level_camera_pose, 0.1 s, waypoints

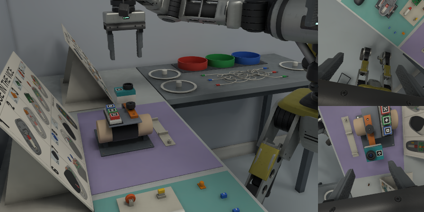R -99 208 845, 0 100 0, -94 0 -35, 70. L 285 63 440, 0 100 0, -67 0 74, 110. Base. Camera 454, 0 41 91, 100 1 0
R475552461500600500406500465070 L571516360500600500433500574110 B500500500

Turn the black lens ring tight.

done
